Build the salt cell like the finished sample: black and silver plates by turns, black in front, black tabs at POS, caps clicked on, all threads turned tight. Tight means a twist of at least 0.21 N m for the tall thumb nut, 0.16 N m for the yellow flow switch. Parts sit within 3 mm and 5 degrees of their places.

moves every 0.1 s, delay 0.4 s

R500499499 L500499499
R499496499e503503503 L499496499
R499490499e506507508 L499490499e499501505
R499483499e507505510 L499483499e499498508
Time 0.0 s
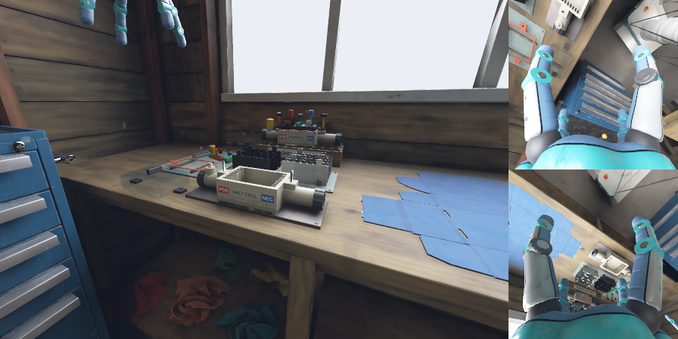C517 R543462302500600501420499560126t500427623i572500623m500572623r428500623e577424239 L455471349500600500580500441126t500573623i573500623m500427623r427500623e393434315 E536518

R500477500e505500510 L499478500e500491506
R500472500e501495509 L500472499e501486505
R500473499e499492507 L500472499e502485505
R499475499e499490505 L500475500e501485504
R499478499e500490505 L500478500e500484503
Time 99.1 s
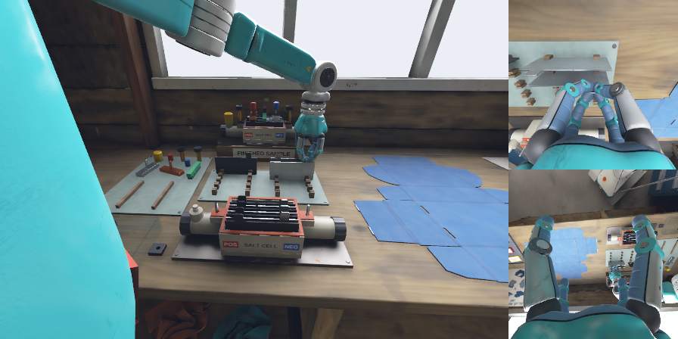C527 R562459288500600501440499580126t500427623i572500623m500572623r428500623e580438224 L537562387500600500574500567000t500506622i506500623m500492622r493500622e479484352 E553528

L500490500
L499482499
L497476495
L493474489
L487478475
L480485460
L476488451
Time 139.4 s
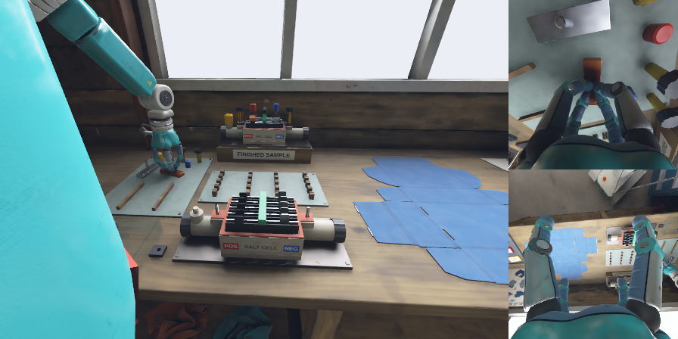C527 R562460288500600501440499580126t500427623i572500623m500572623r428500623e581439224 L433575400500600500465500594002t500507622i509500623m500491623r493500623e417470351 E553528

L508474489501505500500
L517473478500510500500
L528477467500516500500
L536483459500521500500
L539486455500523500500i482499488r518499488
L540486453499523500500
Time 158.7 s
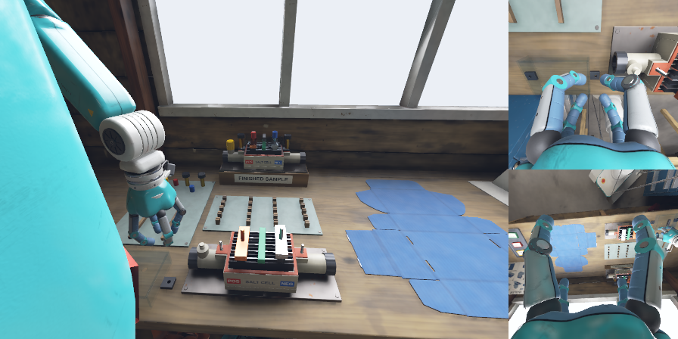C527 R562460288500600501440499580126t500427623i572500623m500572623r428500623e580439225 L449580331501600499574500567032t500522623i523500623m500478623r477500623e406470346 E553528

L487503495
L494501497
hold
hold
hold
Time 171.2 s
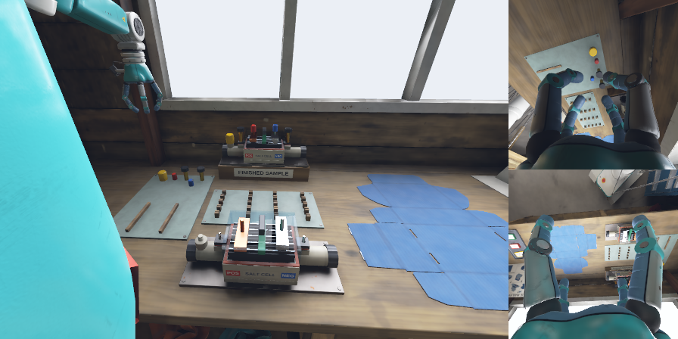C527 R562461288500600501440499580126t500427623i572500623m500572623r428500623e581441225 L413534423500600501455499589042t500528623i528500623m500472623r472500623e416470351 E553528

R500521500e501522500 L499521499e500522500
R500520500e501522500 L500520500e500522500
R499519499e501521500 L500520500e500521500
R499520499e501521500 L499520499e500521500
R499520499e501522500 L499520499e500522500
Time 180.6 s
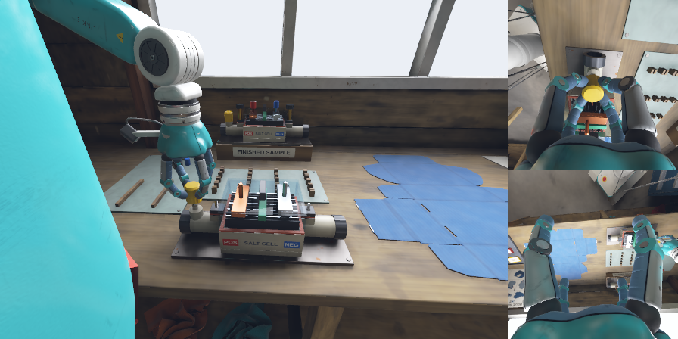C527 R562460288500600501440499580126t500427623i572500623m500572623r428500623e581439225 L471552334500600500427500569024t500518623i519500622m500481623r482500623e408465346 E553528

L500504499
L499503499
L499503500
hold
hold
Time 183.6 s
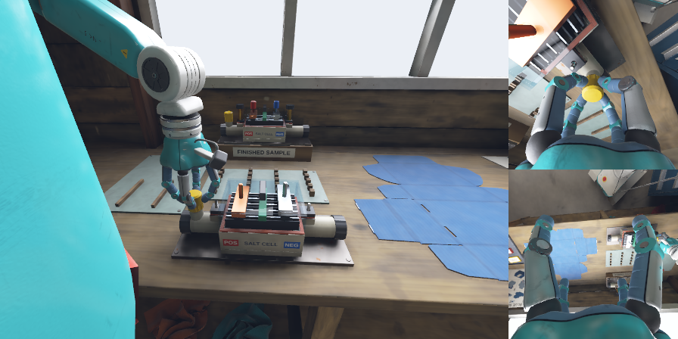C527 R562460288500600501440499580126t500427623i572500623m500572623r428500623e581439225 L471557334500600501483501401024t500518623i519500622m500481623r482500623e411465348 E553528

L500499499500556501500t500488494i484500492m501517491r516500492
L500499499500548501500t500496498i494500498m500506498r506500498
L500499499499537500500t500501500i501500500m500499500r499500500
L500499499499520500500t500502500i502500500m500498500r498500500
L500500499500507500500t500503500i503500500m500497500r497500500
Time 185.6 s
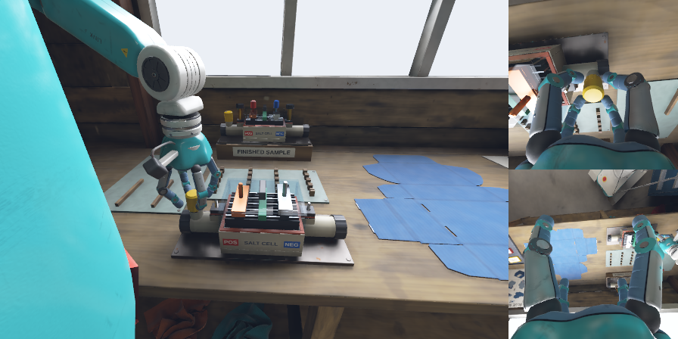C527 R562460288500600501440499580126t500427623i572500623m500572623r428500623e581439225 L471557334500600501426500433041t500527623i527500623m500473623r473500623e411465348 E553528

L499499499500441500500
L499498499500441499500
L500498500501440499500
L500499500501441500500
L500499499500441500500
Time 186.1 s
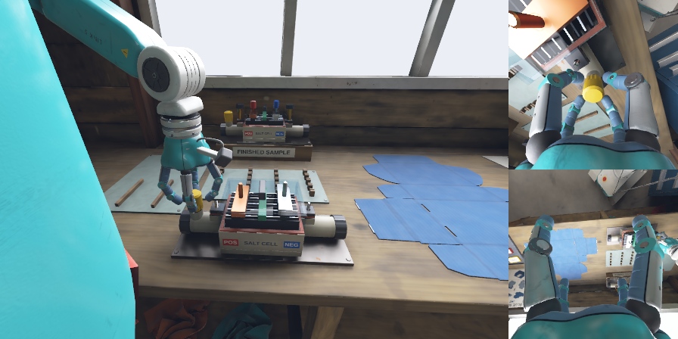C527 R562460288500600501440499580126t500427623i572500623m500572623r428500623e581439225 L471557334500600501527501404041t500527623i527500623m500473623r473500623e410466348 E553528

L499499499500440499500
L499499499500440499500
L499499500500441500500
L500499500500441500500
L500499499500442500500
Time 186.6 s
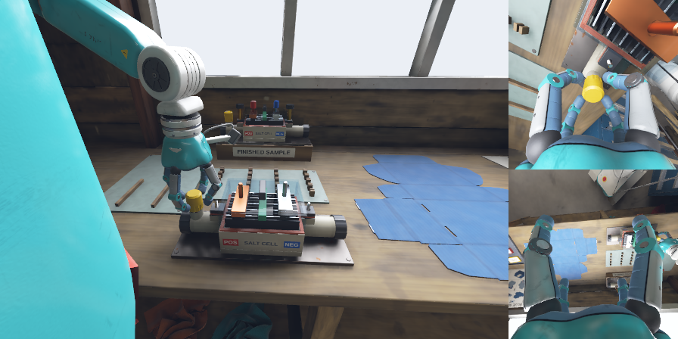C527 R562460288500600501440499580126t500427623i572500623m500572623r428500623e581439225 L471557334500600500600500493041t500527623i527500623m500473623r473500623e409467347 E553528

L500499499501441500500e501501501
L499499499500440500500
L500498500500441500500
L500499500500441500500t500496500i497500500m500504500r505500500
L499499499501441500500t500495500i496500500
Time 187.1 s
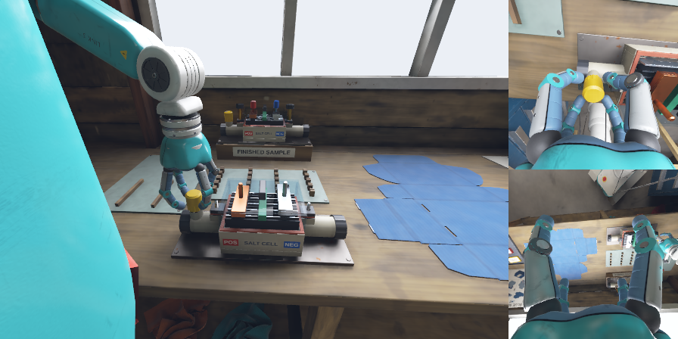C527 R562460288500600501440499580126t500427623i572500623m500572623r428500623e581439225 L471557334500600500560500580041t500527623i527500623m500473623r473500623e409468347 E553528

L499499500501442500500t500495500i496500500m500505500r505500500
L500499500500450499500t500495500i496500500m500505500r506500500
L500499500500465499500t500495500i496500500m500505500r506500500
L499498499500494500500t500495500i496500500m500505500r506500500
L499499499500522500500t500501500i496500500m500501500r501500499
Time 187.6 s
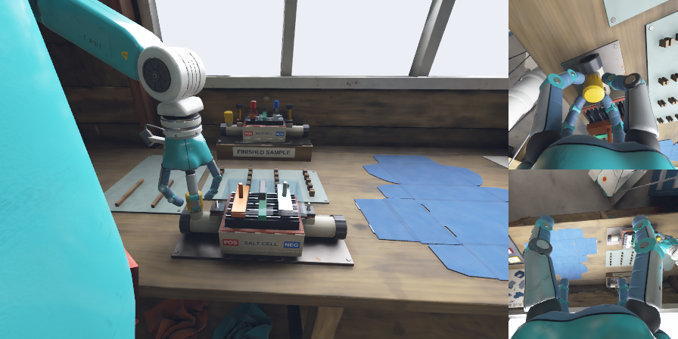C527 R562460288500600501440499580126t500427623i572500623m500572623r428500623e581439225 L471557334500600501455499589035t500524623i525500623m500476623r476500623e408469347 E553528

L499499499500543500500t500497499i498500499m500503499r505500498
L499499499500554501500t500492497i492500497m500510496r511500495
L500499499500558501500t500488495i487500494m500516493r517500492
L500499499500559500500t500487494i484500493m500517492r519500491
L499499499500560500500t500489495i487500494m500514493r516500493e502495501
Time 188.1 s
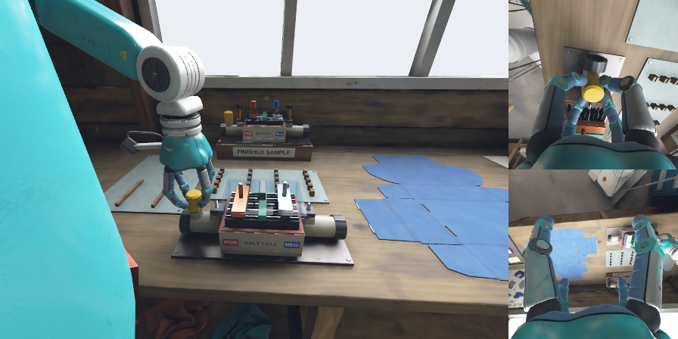C527 R562460288500600501440499580126t500427623i572500623m500572623r428500623e581439225 L471557334500600501427500568027t500520624i521500623m500480624r480500624e408469347 E553528

L499498499500559500500t500491496i490500496m500511495r513500495
L499498499500559501500i489500495m500512494r514500494
L499499499500559501500
L499499499500559500500t500490495i487500494m500514493r516500492
L499498500499559500500t500491496i490500495m500511495r513500494
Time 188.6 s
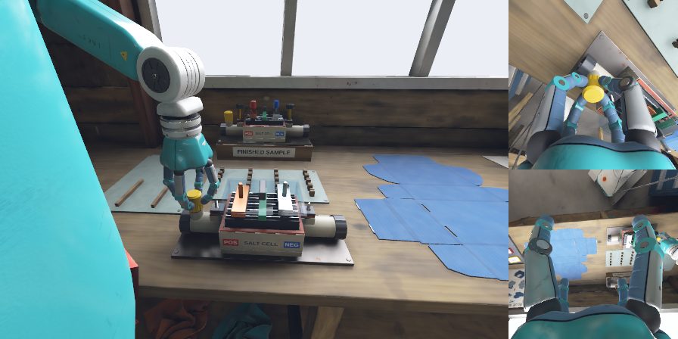C527 R562460288500600501440499580126t500427623i572500623m500572623r428500623e581439225 L471557334500600501535499594024t500519623i519500623m500481623r481500623e409468347 E553528

L499498500500560500500t500490495i488500494m500513494r514500493
L499499500500559500500t500489495i486500494m500515493r516500492
L499498500500559501500t500491496i490500496m500512495r513500494
L500498500500559501500
L500499500500559500500i489500495e502497501
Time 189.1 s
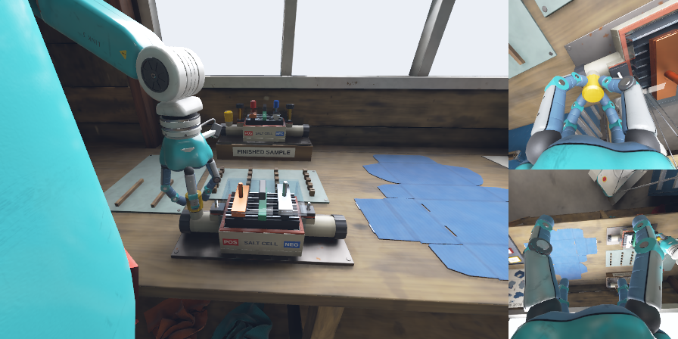C527 R562460288500600501440499580126t500427623i572500623m500572623r428500623e581439225 L471557334500600500599500510025t500519623i520500623m500481623r481500623e409467347 E553528

L499498500500559500500
L500498500500560500500
L500499500500560500500
L500498500500559500500
L500498500500558501500
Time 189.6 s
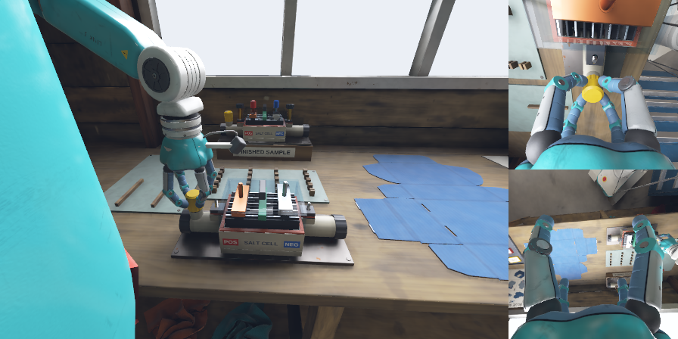C527 R562460288500600501440499580126t500427623i572500623m500572623r428500623e581439225 L471557334500600501554501416025t500519623i520500623m500481623r481500623e410466348 E553528

L500499500500559501500
L500499499500559500500
L500498499500560500500
L500498499499558500500t500493497i492500497m499510496r511500496e503496501
L500498499499549501500t500498499i497500499m500503499r504500499
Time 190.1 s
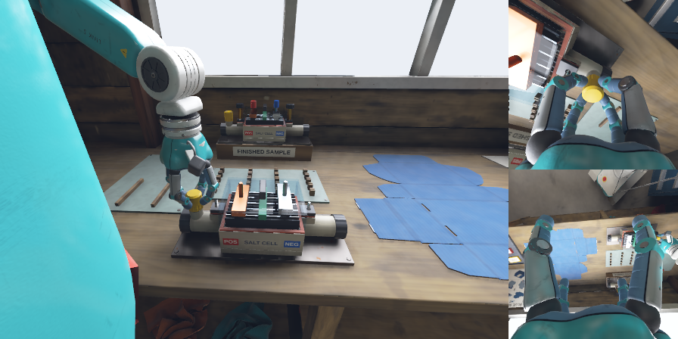C527 R562460288500600501440499580126t500427623i572500623m500572623r428500623e581439225 L471557334500600501458501409025t500519623i520500623m500481623r481500623e411466348 E553528

L500498499500538500500t500501500i501500500m500499500r499500500
L499499499500522500500t500502500i502500500m500498500r498500500
Lt500503500i503500500m500497500r497500500
L500499499500501500500t500504500i504500500m500496500r496500500
Lt500506500i505500500m500494500r493500499
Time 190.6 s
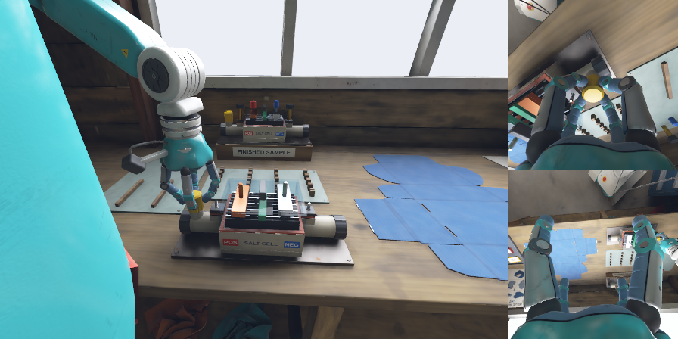C527 R561460288500600501440499580126t500427623i572500623m500572623r428500623e581439225 L471557334500600500400500491026t500519623i520500623m500480623r481500624e411465348 E553528

Lr495500499
Li503500500
L499499500500497500500m500499500
L499499500500485500500
L499498500501470500500
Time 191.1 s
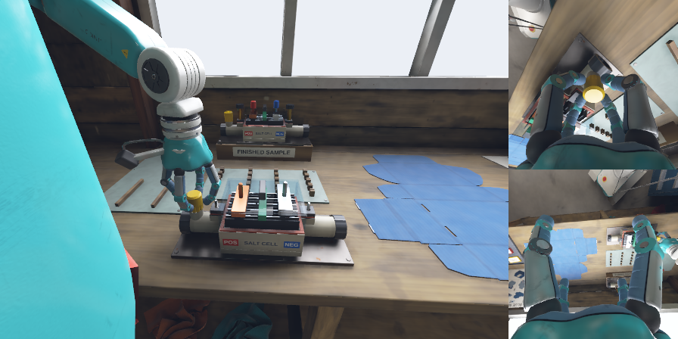C527 R562460288500600501440499580126t500427623i572500623m500572623r428500623e581439225 L471557333500600500401500511036t500525624i524500623m500476624r476500624e411465348 E553528

L500498500501456500500
L500499499500447500500
L499499500500442499500
L499499500500441499500
L499499499500440500500
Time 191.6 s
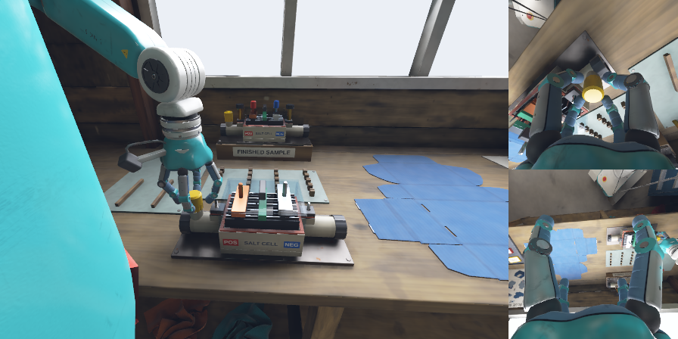C527 R562460288500600501440499580126t500427623i572500623m500572623r428500623e581439225 L471557334500600501401500488041t500527623i527500623m500473624r473500623e411465348 E553528

L500499499500441500500
L500499500501441500500
L499499500501441499500
L499499499500441499500e500497500
L500498499500441499500
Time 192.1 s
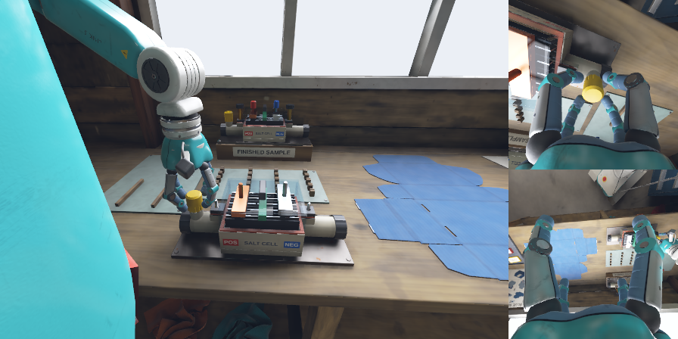C527 R562460288500600501440499580126t500427623i572500623m500572623r428500623e581439225 L471557334500600500462500407041t500527623i527500623m500473624r473500623e411466348 E553528

L500498500500441500500
L499499500500441500500
L500499500500441500500
L500499499501440500500
L499499499501441500500
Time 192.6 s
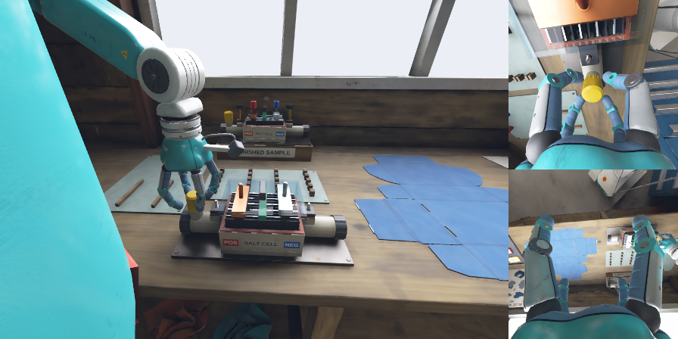C527 R561460288500600501440499580126t500427623i572500623m500572623r428500623e581439225 L471557334500600501566500425041t500527623i527500623m500473624r473500623e410466348 E553528

L499499499500441499500
L499499500500441499500
L500499500500441500500
L500499499500441500500
L500498499501440500500
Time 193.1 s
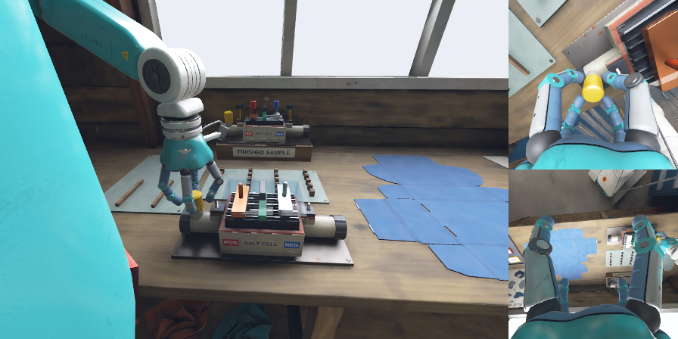C527 R562460288500600501440499580126t500427623i572500623m500572623r428500623e581439225 L471557334500600501597500526041t500527623i527500623m500473624r473500623e410468348 E553528

L499499499501440500500e499502500
L499499500500441500500t500495500i496500500m500505500r504500500
L500499500500441499500t500494500m500506500r505500500
L500499500500443499500t500494500i495500500m500506500r505500500
L500499499500451500500t500494500i495500500m500506500r505500500
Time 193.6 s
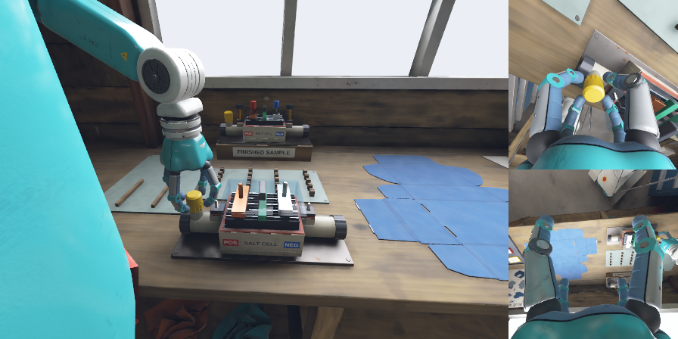C527 R562460288500600501440499580126t500427623i572500623m500572623r428500623e581439225 L471557334500600501519499598041t500527623i527500623m500473624r473500623e408469347 E553528

L499499499500464500500t500494500i495500500m500506500r505500500
L500499499500493500500t500499499i495500500m500506499r505500500
L500498499500522500500t500500499i495500500m500502499r501500500
L500499500500543500500t500494498i496500498m500506497r505500498e504494502
L499499500500555500500t500489496i491500495m500512495r511500495
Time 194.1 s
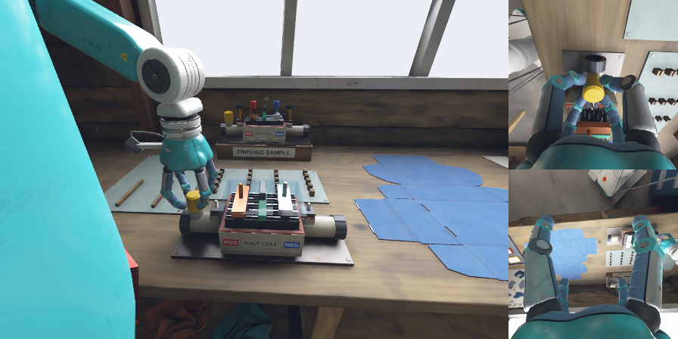C527 R562460288500600501440499580126t500427623i572500623m500572623r428500623e581439225 L471557334500600501421500561027t500520624i521500623m500479624r478500623e408471347 E553528

L500499500500559500500t500485494i485500492m500518492r517500492
L500499500500559500500i484500492m500519491r517500492
L500498500500559500500m500518491
L500498499500559501500
L500498499500559501500
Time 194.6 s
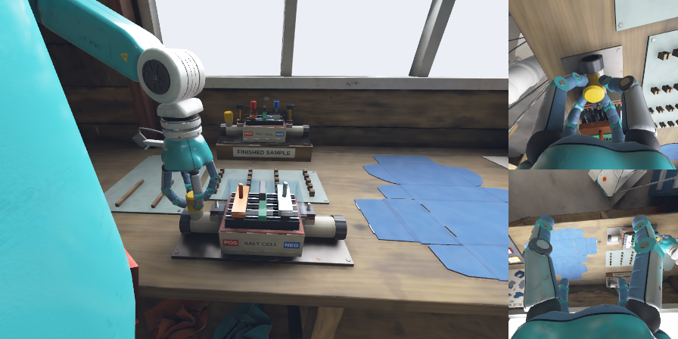C527 R562460288500600501440499580126t500427623i572500623m500572623r428500623e581439225 L471557334500600501460500592025t500519624i519500623m500481624r480500623e409469347 E553528

L500498499500560500500
L500498499500560500500
L500498499500559500500
L500498499499559500500
L500498499499560500500
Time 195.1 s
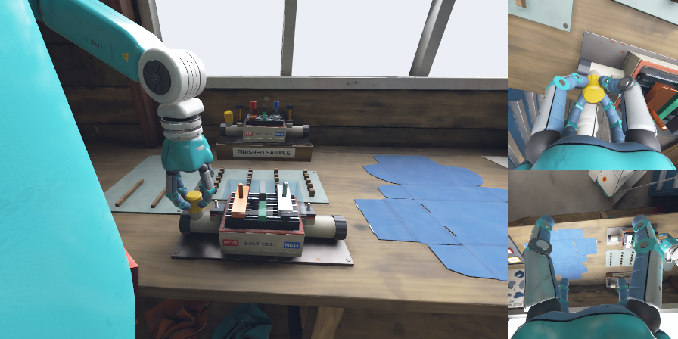C527 R562460288500600501440499580126t500427623i572500623m500572623r428500623e581439225 L471557334500600501563500577024t500519624i519500623m500481623r481500623e409469347 E553528

L500498499500559500500
L499498499500559500500
L499498499500559500500
L500498499500559501500
L499498499500560501500
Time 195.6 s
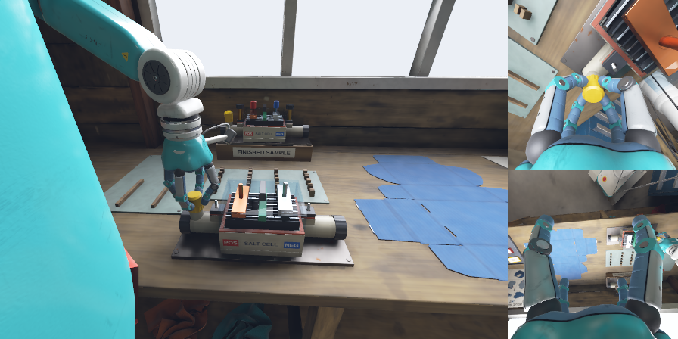C527 R562460288500600501440499580126t500427623i572500623m500572623r428500623e581439225 L471558334500600500597500477024t500519624i519500623m500481624r481500623e410468347 E553528

L499498499500560500500e503494501
L499498499500560500500
L499498499500559500500
L499498499500558501500
L499498499500559501500
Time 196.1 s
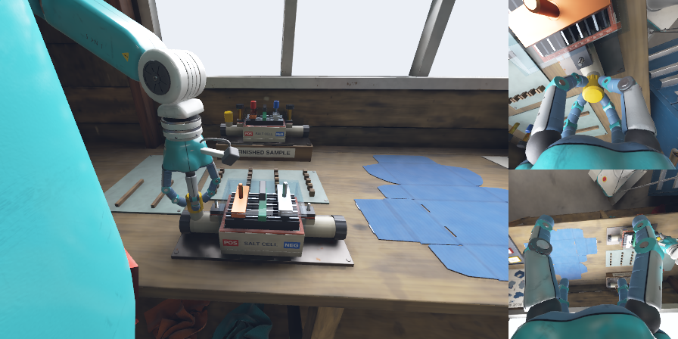C527 R562460288500600501440499580126t500427623i572500623m500572623r428500623e581439225 L471558334500600501523501403024t500519624i519500623m500481624r481500623e410467348 E553528

L499498500500560500500
L499498500500558500500t500490496i488501495m500514494r512501495
L499498499500549500500t500496498i496500498m500505498r504500498
L499498500500538501500t500501500i501500500m500499500r499500500
L499498500500522501500t500502500i502500500m500498500r498500500
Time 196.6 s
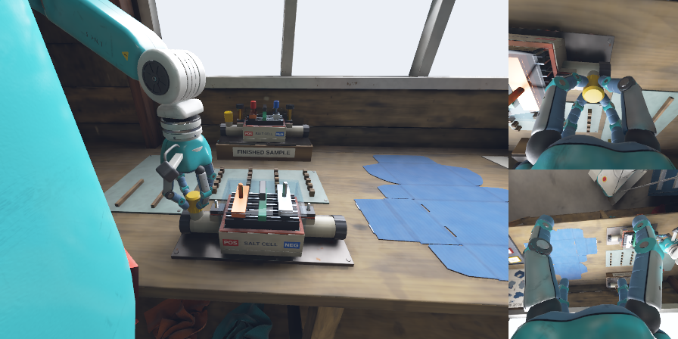C527 R562460288500600501440499580126t500427623i572500623m500572623r428500623e581439225 L471558334500600501423500436024t500519624i519500623m500481624r481500623e411466348 E553528

L500499500500508500500t500503500i503500500m500497500r497500500
Lt500504500i504500500m500496500r496500500
L499499499t500506499i507500500m500493499r494500500
Li505500500m500495499
Lr497500500
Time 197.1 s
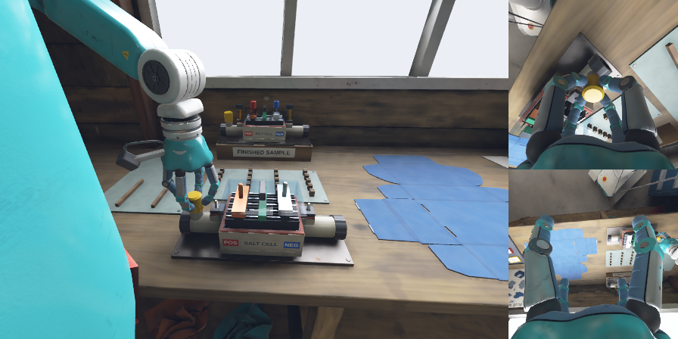C527 R562460288500600501440499580126t500427623i572500623m500572623r428500623e581439225 L471558334500600501400500510028t500521624i521500623m500479624r479500623e411465348 E553528

L500499500500498500500
L500499500500486500500
L500498500500472500500
L499498499500460500500
L499499499501451500500
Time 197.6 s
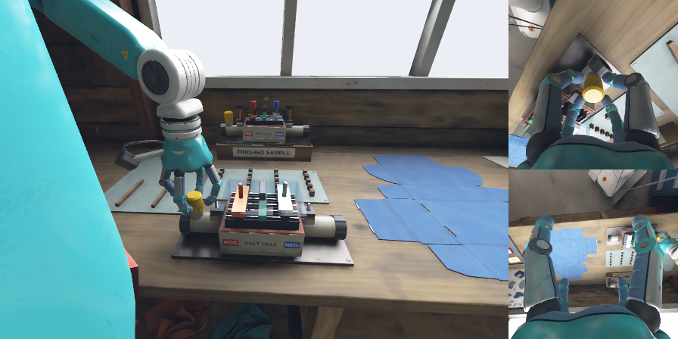C527 R562460288500600501440499580126t500427623i572500623m500572623r428500623e581439225 L471558334500600501401500511041t500527623i527500623m500473623r473500623e411465348 E553528

L500499500501447499500
L500499500500445499500
L499499500500446500500
L499499499500446500500
L500499499500446499500e501499500
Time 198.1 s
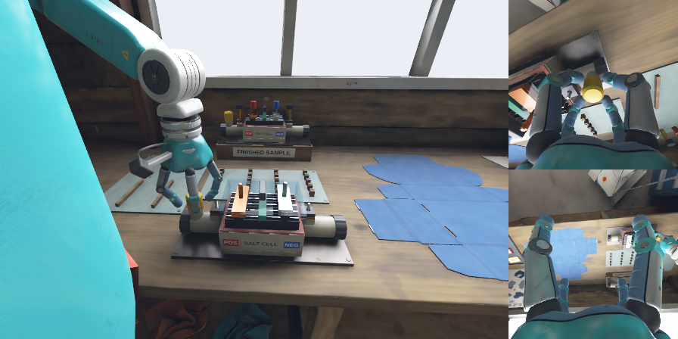C527 R562460288500600501440499580126t500427623i572500623m500572623r428500623e581439225 L471557334500600501416500446041t500527623i527500623m500473623r473500623e411466348 E553528

L500499499500445499500
L500498500500446500500
L499499500500446500500
L499499500501446500500
L499499499501445500500
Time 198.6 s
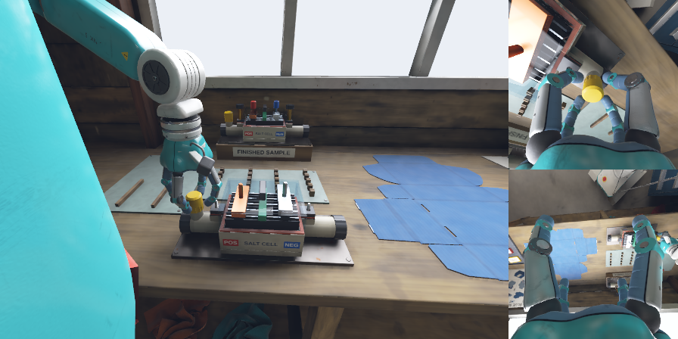C527 R562460288500600501440499580126t500427623i572500623m500572623r428500623e581439225 L471557334500600500501500400041t500527623i527500623m500473623r473500623e411466348 E553528

L500499499500446499500
L500499500500446499500
L500498500500446500500
L500498499500448500500t500496500i496500500m500504500r505500500
L499499499500455500500i495500500m500505500r506500500
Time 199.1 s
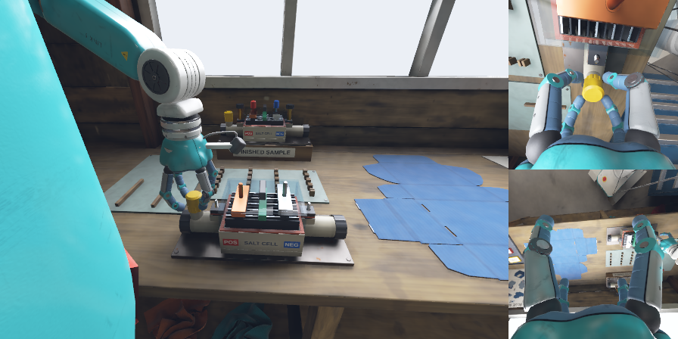C527 R562460288500600501440499580126t500427623i572500623m500572623r428500623e581439225 L471557334500600501586500449041t500527623i527500623m500473623r473500623e410467348 E553528

L499499500500465500500t500496500
L500499500501480500500t500496500i495500500m500505500r506500500
L500499499501493500500t500496500i495500500m500505500r506500500
Lt500496500i495500500m500505500r506500499
L499499500t500495500i500500499m500503500r501500499
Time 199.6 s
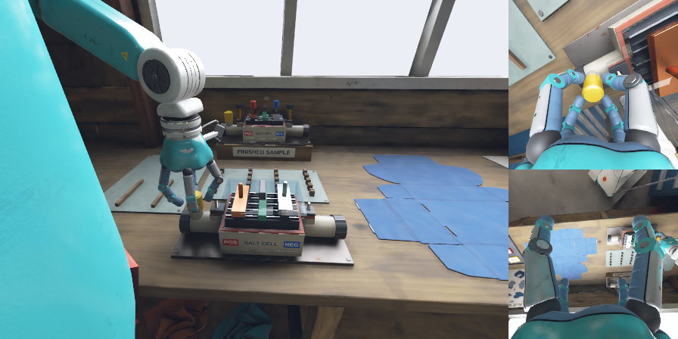C527 R562460288500600501440499580126t500427623i572500623m500572623r428500623e581439225 L471557334500600500595500532036t500524623i525500623m500475623r476500623e409468347 E553528

Lt500494497i490500495m500509496r511500495
Lt500488493i480500490m500519490r520500489
Lr521500490
Lr519500490
L499498500500510500500t500489495i482500492
L499498500500529500500t500488495i481500491m500518491r520500490
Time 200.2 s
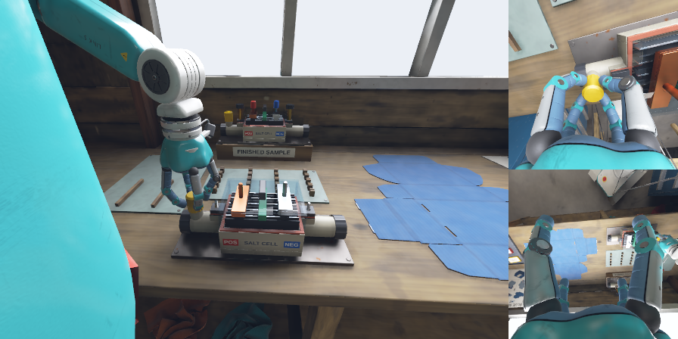C527 R562460288500600501440499580126t500427623i572500623m500572623r428500623e581439225 L471557334500600501588499548026t500520624i521500623m500480624r481500623e409468347 E553528

L499498500500542500500t500488494m500519490
L499498500500546500500t500486493i479500489m500521489r523500488e504495501
L500498500500546500500t500485492i477500487m500522487r524500486
L500498500500546500500t500484491i475500486m500524486r526500485
L500498500500540500500
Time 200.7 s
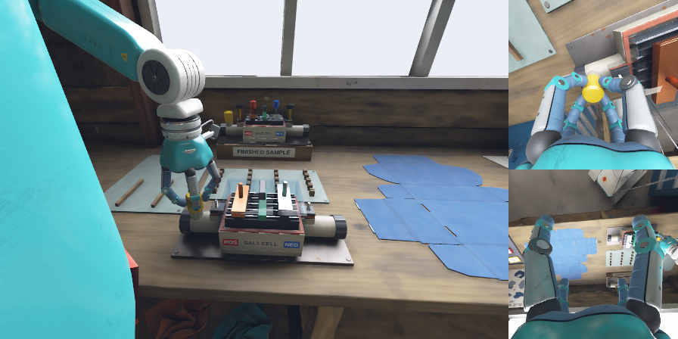C527 R562460288500600501440499580126t500427623i572500623m500572623r428500623e581439225 L471558334500600501595500530025t500519622i519500623m500481623r482500623e409468347 E553528

L500498500500529500500
L500498500500521500500
L500498500500519500500
L500498500500519500500
L500498500500519500500
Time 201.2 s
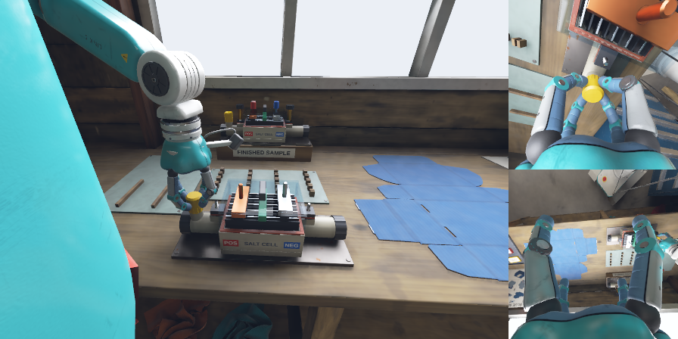C527 R562460288500600501440499580126t500427623i572500623m500572623r428500623e581439225 L471558334500600501584500446024t500519622i519500622m500481623r482500623e410467348 E553528

L500498500500518500500
L500498499500518500500
L500498499500518500500
L500498499500518500500
L500498499500518500500
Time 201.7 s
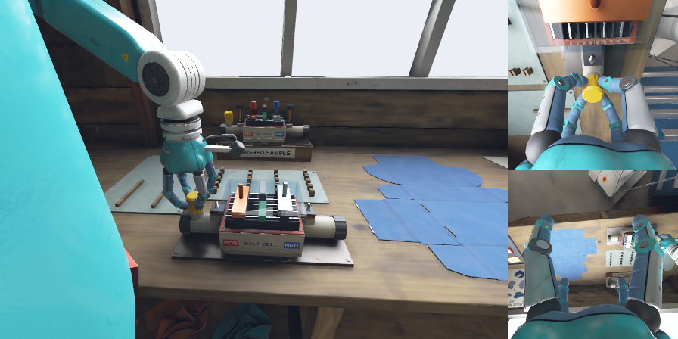C527 R562460288500600501440499580126t500427623i572500623m500572623r428500623e581439225 L471558334500600501562500421024t500519622i519500622m500481623r482500623e410467348 E553528

L500498499500519500500
L500498499500519500500
L500498499500519500500
L500498499500516500500
L500498499500511500500
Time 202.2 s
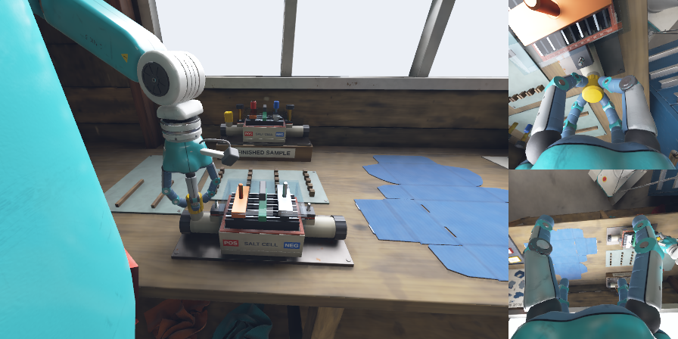C527 R562460288500600501440499580126t500427623i572500623m500572623r428500623e581439225 L471558334500600501532501405024t500519622i519500622m500481623r482500623e410467348 E553528

L500499499500496500500
hold
hold
hold
hold
